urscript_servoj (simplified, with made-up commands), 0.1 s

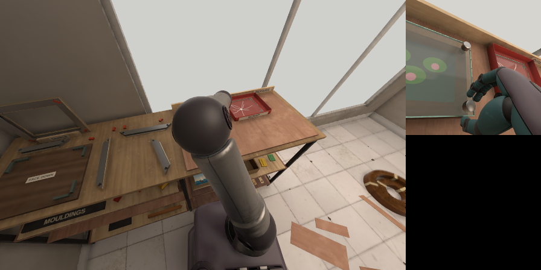R joints -51 32 -58 103 35 27 -7, 580 37 67, -3 0 -100, 97 -24 -3, 33, tips 15 23 124, 24 70 125, 6 71 126, -10 40 66, -21 39 59. Torso joints 589. Base. Camera 18 151 610, 64 -3 -77, -5 -100 0
servoj([-0.8863, 0.5570, -1.0097, 1.7974, 0.6075, 0.4764, -0.1269])
rq_move(167)
set_thumb([0.015, 0.023, 0.124])
set_index([0.024, 0.070, 0.125])
set_middle([0.006, 0.071, 0.126])
set_ring([-0.010, 0.040, 0.066])
set_little([-0.021, 0.039, 0.059])
set_torso([0.589])
set_base([0.000, 0.000, 0.0000])

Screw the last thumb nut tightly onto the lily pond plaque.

servoj([-0.4433, 0.3992, -0.5562, 1.7968, 0.8130, 0.4896, -0.8703])
rq_move(168)
set_thumb([0.015, 0.022, 0.124])
set_index([0.024, 0.071, 0.125])
set_middle([0.007, 0.071, 0.126])
set_ring([-0.010, 0.040, 0.065])
set_little([-0.021, 0.039, 0.060])
set_torso([0.588])
